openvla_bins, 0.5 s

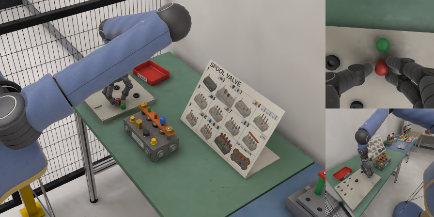R -201 -47 1876, 0 77 63, -83 36 -43, 22, tips 0 -23 176, 15 21 178, -15 21 178. Base. Camera 1174, 0 -78 -63

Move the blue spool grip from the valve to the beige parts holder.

158 113 67 128 128 128 49 128 125 128 128 130 129 128 130 128 128 128 128
